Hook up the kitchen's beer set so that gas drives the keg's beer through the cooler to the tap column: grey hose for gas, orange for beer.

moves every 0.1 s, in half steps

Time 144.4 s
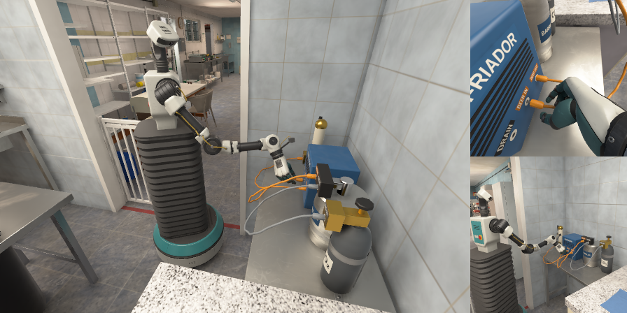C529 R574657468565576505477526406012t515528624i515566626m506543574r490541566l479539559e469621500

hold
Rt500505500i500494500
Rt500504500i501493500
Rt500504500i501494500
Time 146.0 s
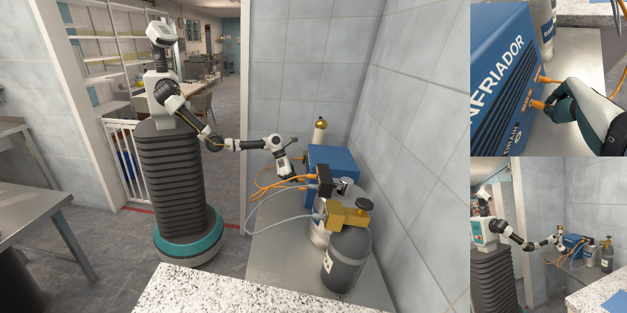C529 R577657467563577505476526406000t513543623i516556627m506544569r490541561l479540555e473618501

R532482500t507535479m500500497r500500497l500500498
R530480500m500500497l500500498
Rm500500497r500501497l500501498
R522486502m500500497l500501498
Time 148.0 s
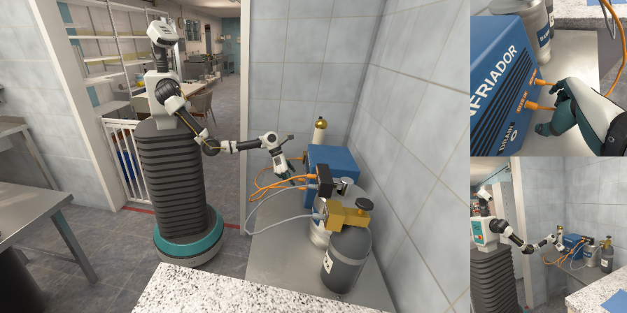C529 R571652468565576505477526406050t515503624i515592625m506543574r490540566l478539559e467622498

R446462537509496496500
R442468559514492496500i500499500
R445474571518488497500
R445480577520486496500
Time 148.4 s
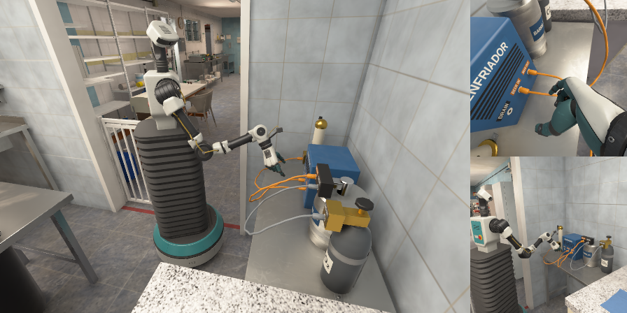C529 R560646480566573517484537408049t515503624i515590625m506543574r490540566l478539560e457629497

R443482578522486495500
R440482575522486495500
R439478571522486495500
R444478562518488497500
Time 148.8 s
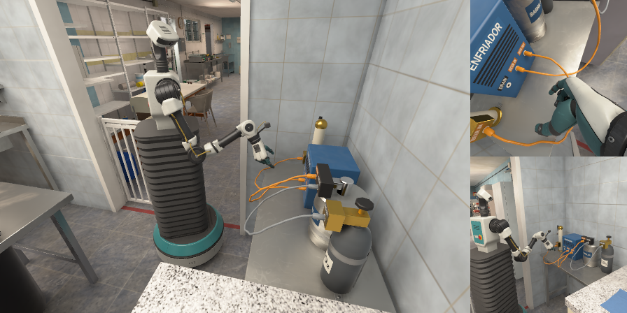C529 R548642496566567534494550414049t515503624i515590625m506543574r490540566l478539560e447634499

R450480551516490498500
R462484538513492499500
R472488527508494499500
R485492515
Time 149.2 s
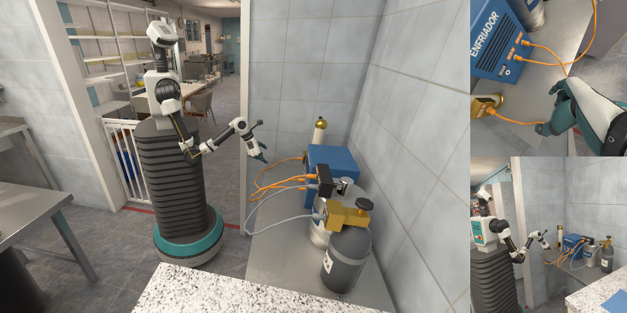C529 R540640503565563542498557418049t515503624i515590625m506543574r490540566l478539560e441637501

R494496507502498499500
hold
hold
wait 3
R502498504
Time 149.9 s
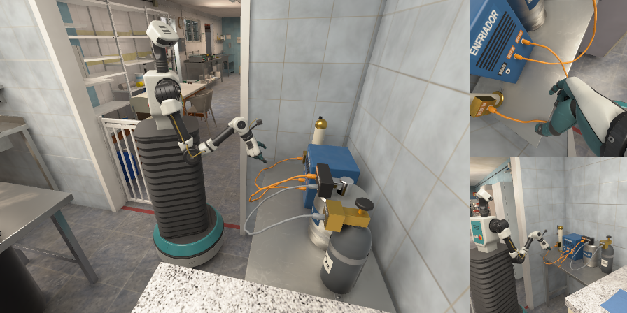C529 R540640503565563543499557418049t515503624i515590625m506543574r490540566l478539560e440637501

hold
hold
hold
hold
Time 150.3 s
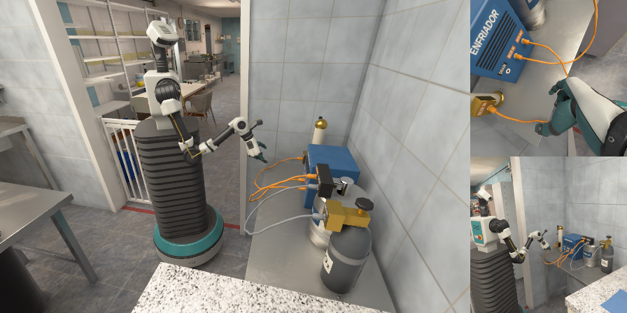C529 R541640503565563543499557418049t515503624i515590625m506543574r490540566l478539560e440637501

hold
hold
hold
hold
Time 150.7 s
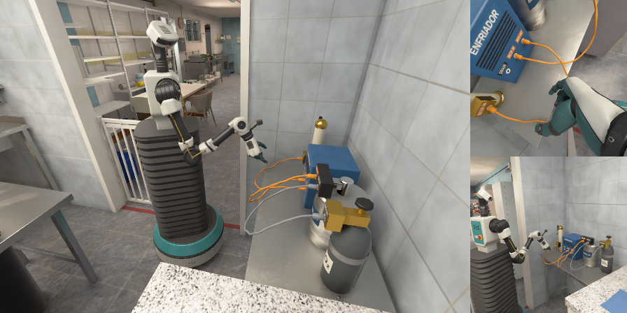C529 R541640503565563543499557418049t515503624i515590625m506543574r490540566l478539560e440637501

hold
hold
hold
hold
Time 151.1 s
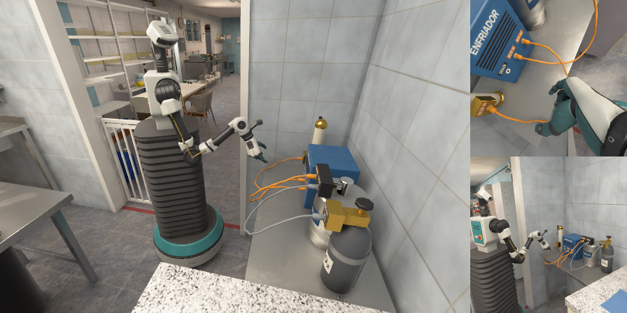C529 R541640503565563543499557418049t515503624i515590625m506543574r490540566l478539560e440637501

done
